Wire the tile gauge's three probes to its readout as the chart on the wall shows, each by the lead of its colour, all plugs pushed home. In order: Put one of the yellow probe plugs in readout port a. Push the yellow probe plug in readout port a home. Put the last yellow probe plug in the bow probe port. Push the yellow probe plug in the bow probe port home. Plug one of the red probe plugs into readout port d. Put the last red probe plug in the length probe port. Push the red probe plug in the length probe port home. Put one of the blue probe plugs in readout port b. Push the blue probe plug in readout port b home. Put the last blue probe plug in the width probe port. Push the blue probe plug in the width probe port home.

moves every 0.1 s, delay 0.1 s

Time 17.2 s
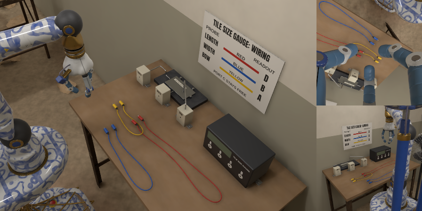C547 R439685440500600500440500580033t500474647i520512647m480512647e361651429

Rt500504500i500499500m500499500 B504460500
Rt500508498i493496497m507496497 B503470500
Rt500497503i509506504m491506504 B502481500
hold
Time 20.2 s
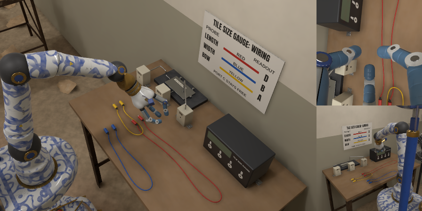C547 R503733457565575489425562477028t500478647i519511646m482511646e395653430

R472544587508454497500
R461535586515459502500
R457524580522465507500e511508522
R456511571527472512500e511509523
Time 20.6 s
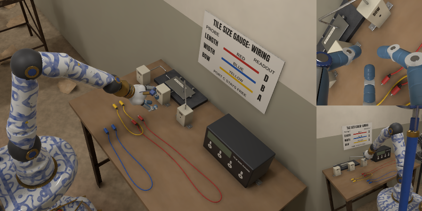C547 R493751494560571537454569444028t500478647i519511646m482511646e401655438

R454499563530477518500e511510521
R456488551531482524500e512510518
R458481539529485530500e513511518
R460477529526485533500e514512518
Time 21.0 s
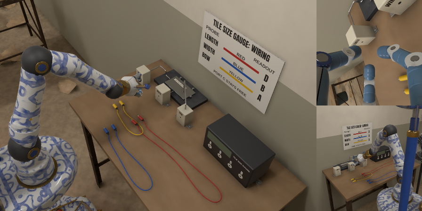C547 R474752521526557578453578459028t500478647i519511646m482511646e405659447

R462475519522484533500e515514518
R466476508518482530500e517515517
R472482496513477521500e522518518
R486500482509470501500e529524518
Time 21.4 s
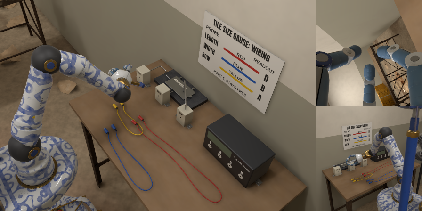C547 R456741531486533593429562468028t500478647i519511646m482511646e410664453

R501519474506469480500
R513529473505474470500
R516530476504479468500e522517503
R517528478503482470500e519513500
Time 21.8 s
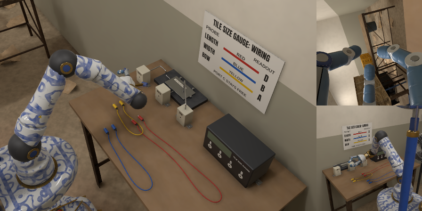C547 R454747521456532584458575449028t500478647i519511646m482511646e421673459

R516525479503483473500e515511499
R515522482503485477500e513510499
R514520484502486480500
R512516485502488483500
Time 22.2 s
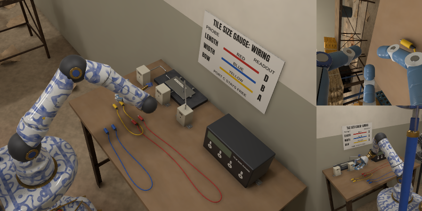C547 R461758512452546574503586449028t500478647i519511646m482511646e428678459

R509513487502490486500
R507510490501492490500
R505507494500495493500
R503504496500497496500
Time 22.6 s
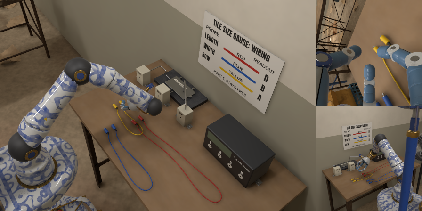C547 R465764507451554568529584454028t500478647i519511646m482511646e431681459

hold
hold
hold
R498506504
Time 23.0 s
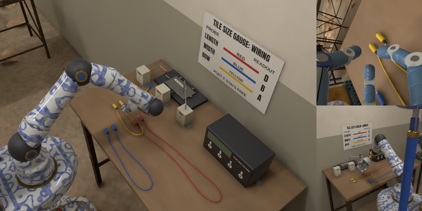C547 R466765506451556567533583455028t500478647i519511646m482511646e431681459

R496514507
R495521511
R494524512500501500500
R494523511
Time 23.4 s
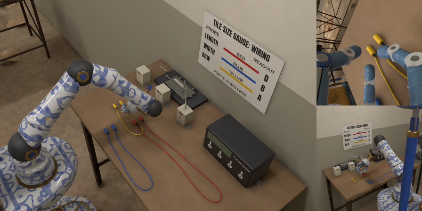C547 R464771508451556567533583455028t500478647i519511646m482511646e432684461

R494519509
R497511505
R499504502
hold
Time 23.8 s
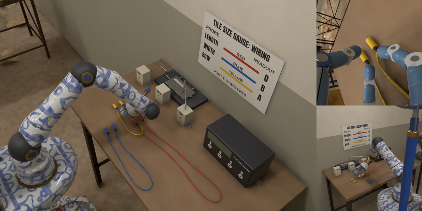C547 R462778512451556567532583455028t500478647i519511646m482511646e434688464

hold
R493504510
R486509519
R485513519
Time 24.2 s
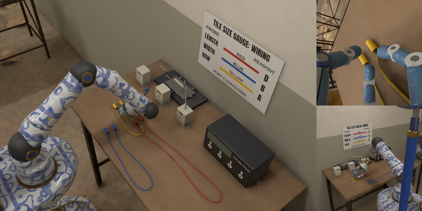C547 R460780515452556567533583455028t500478647i519511646m482511646e433688464

R489514514
R494509507
hold
R500500500
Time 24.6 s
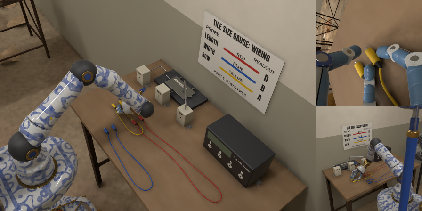C547 R456784520452556567533583454028t500478647i518511646m481511646e432690468

hold
R500500500
Rt500503500i499499501m502499501
Rt500506500i497498501m504498501
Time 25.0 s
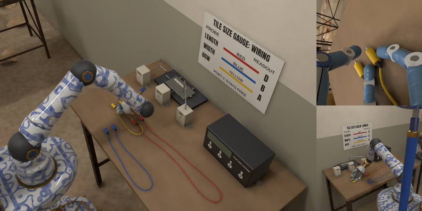C547 R456784520452556567533583454027t500478647i518511646m481511646e432690468

R499501500i496498500m504498500
R499502500t500506500i495497500m505497500
Rt500506500i495497500m505497500
R500502500t500506500i495498500m505497500
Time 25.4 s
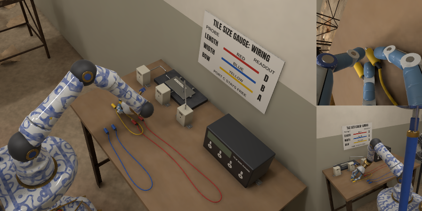C547 R456785520452556567533583455015t500485647i514508647m486508647e432690468

R500502500t500502499i497499498m503499498
R500502500t500503498i493497496m507497496
Rt500505496i490496494m510496494
R500501500i490497495
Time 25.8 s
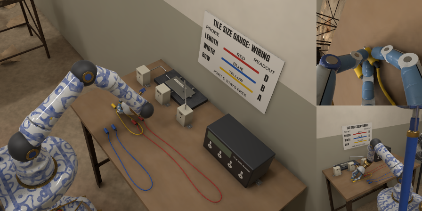C547 R456786520452556567533583455009t500490645i513505646m487505646e432690468

Rt500503498m510497495
Rt500502499
hold
R500498500
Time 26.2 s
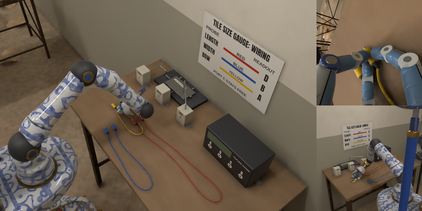C547 R456786520452556567533583455007t500491644i513504646m488504646e432691468

R500496500
R500494500
R500492500m510498495
R500488500
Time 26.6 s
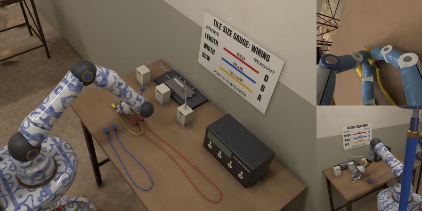C547 R456784520452556567533583454007t500492644i513504646m488504646e432690468

R500485500
R500483500
R500483500
R500489500t500501499i490498495
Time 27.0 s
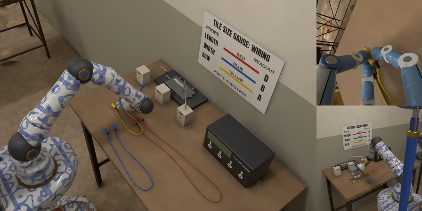C547 R456778520452556567533583454007t500492644i513504646m488504646e430686466

R500495500
hold
hold
Rm510499496
R501499498
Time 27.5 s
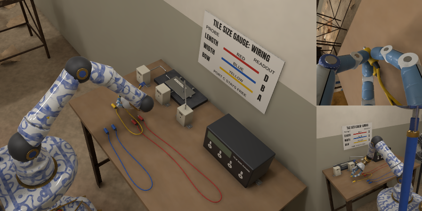C547 R456776520452556567533583454007t500491644i513504645m488504646e429684465

R507495491500502500500
R515490483500504500500
R521487473501510500500m510498495
R524487467500516500500t500501500
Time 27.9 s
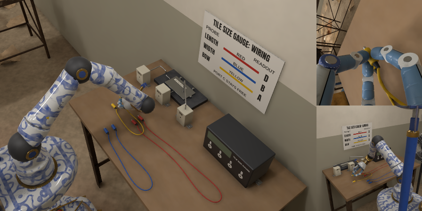C547 R459774517454556569531583453008t500491644i513504645m488505646e430683463

R525489463500519500500e499485482
R526492462500519500500i490499496e500488483
R527495463500519500500e501491483
R527497463500520501500e502493484
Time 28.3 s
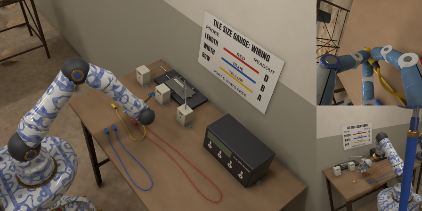C547 R470769502473556578519583448007t500491644i513504645m488504646e430677455

R526499464500519501500
R526500465500519500500
R526500465500519499500
R526500465500520500500
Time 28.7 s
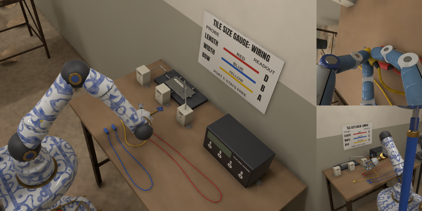C547 R482769487495555583503583445008t500491644i513504646m488504646e431675449

R527500466500520500500i489498495
R526500467500519500500
R526500467499520500500
R526500467499520500500
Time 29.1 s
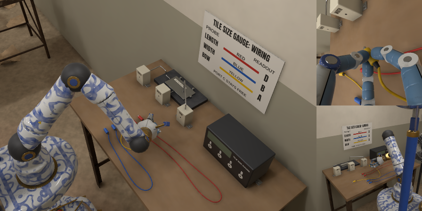C547 R494768472519555581487584447007t500491644i513504646m488504646e432674443

R527500468500520500500
R527500469500519500500i489499495m511498495e503502497
R527500469500520500500e503502499
R527500470500520500500
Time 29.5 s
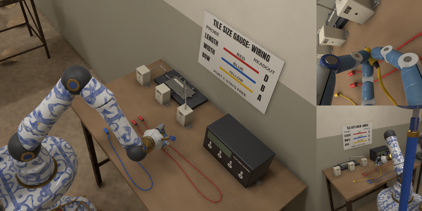C547 R506769458541555573472583452007t500491644i512504646m488504646e434674441

R528501470500520500500
R529501470499519499500i489498495
R532502472499518499500
R536504475500515500500
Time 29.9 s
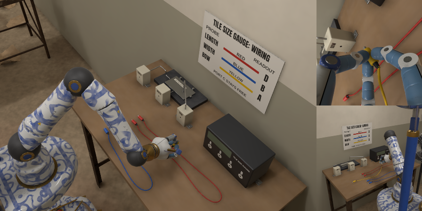C547 R519769445559555559460583462007t500491644i512504645m488504646e435675440

R541510481500509500500
R543515489
R536516499
R525514507
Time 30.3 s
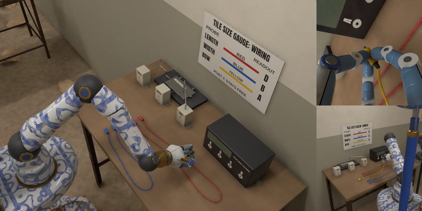C547 R535773437566555550455583468007t500491644i512504645m488504646e443683438

R513508508
hold
Rm511499495
hold
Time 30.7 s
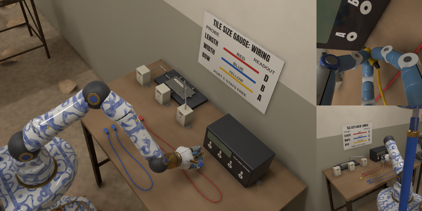C547 R542777438567555550455583468007t500491644i512504645m488504646e448689439

R501500502
R505499507
R510498512
R512498515500501499500
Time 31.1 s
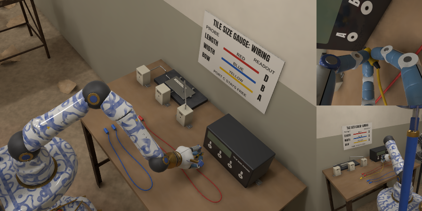C547 R543777440567555550456584468007t500491644i512504645m488505646e448689439

R511498513
R506499508
hold
hold
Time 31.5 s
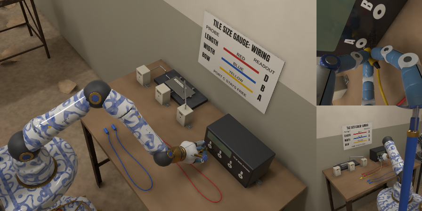C547 R547776445568554550456584468007t500491644i512504645m488505646e448690441

hold
R503499502501499500500
R505499504
R505500503t500500501m511498495
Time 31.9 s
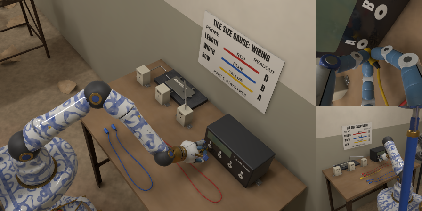C547 R548776445567554550456584468007t500491644i512504645m488505646e448691441

R504499502
R503499502
R503500502t500500499
hold
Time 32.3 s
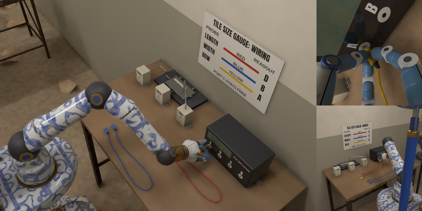C547 R550776446567554551456584468007t500491645i512505645m488505646e449692441

hold
hold
R502499501t500502500i487497494m513497494
R503499502t500506497i487495493m513495493
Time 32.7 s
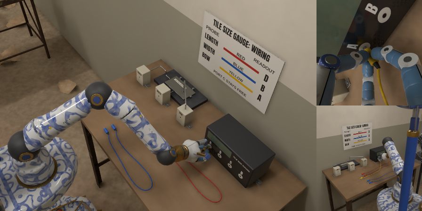C547 R550776446567554550456584468008t500491644i512505645m488505646e449692441

R504499503
R504499503
R504499503t500503498
R504499503t500502499i487496494m513495493
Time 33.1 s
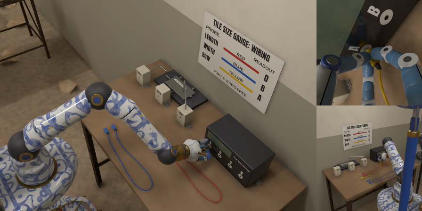C547 R551775447567554550456584468005t500494643i512504645m488505645e449692441

R503500503
hold
hold
R501501502i486497494
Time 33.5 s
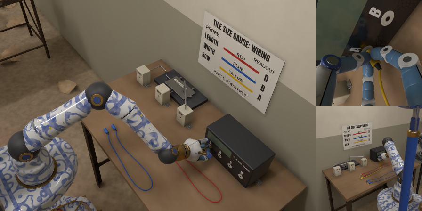C547 R551775447567554550456584468004t500494643i512504645m489504645e449692441

hold
hold
Rt500501499i490498495m510497495
Rt500501500i496499499m504499499
R501501501t500499500i501500500m499500500
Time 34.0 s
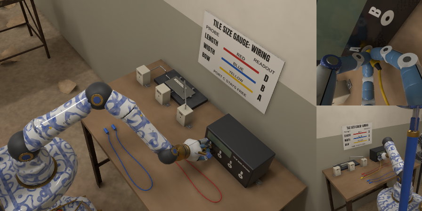C547 R551775447567554550456584468004t500494643i512504645m488504645e449692441

Ri501501500m499500500
Rt500497500i501501500m499501500
R500500501t500497500i502502500m498502500
Rt500496501i503502500m497503500
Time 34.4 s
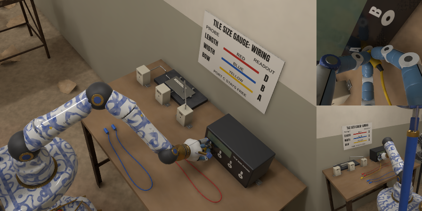C547 R551775447567554551456584468008t500493643i513504645m487505645e449692441

Rm497502500
Rt500495501i502502500m499501500
Rt500493502i501502501m499502501
R499500499t500493502i501503501m499502501
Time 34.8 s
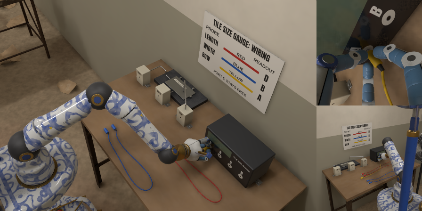C547 R551775448567554551456584468015t500488644i516506645m484507645e449692441

R498500498t500495502m499502501
R497500498500500499500
R496503498504500494500t500498501
R496506499509501488500
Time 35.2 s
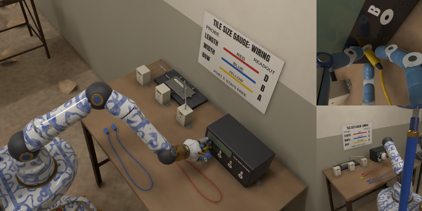C547 R550776447568554550457584468022t500481646i517509646m483509646e449692441

R497508498511501485500
R498508498510501485500
R499505498507501491500
hold
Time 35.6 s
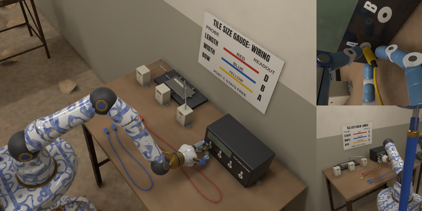C547 R549778447576533555473594480023t500480647i517509646m483509646e453697439

R499500500501500499500
hold
hold
R501499501t500503500i498499500m502499500
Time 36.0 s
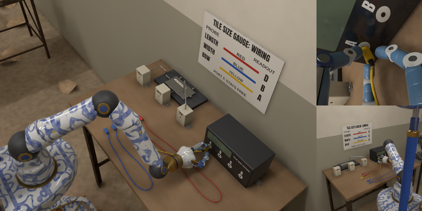C547 R549778446578529556476596483023t500480647i517509646m483509646e454699438

R501498501500500499500t500505500i496498500m504498500
Rt500505500
Rt500505500i496498500m504498500
Rt500505500i496498500m504498500
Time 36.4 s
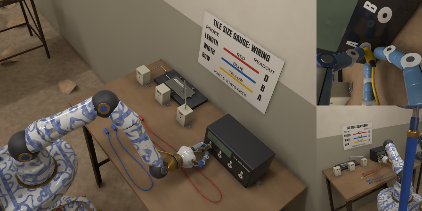C547 R549778447578529556477596483016t500485647i514508646m486508646e454699438

Rt500504500i496498500m504498500
Rt500504498i495497497m505497497
Rt500511494i486492491m514492491
R501500500t500517490i479488485m521488485
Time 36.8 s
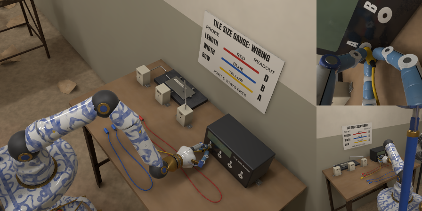C547 R549778446578529556477596483011t500487647i512507647m488507647e454699438

Rt500519489i477487484m523487484
Rt500519489i477487484m524487484
R501499500
R502499501
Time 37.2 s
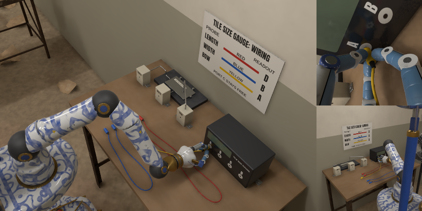C547 R550778447578528556477596483008t500489646i511506646m489506646e454699438

R504499503
R506499504
R507499505
R508500506
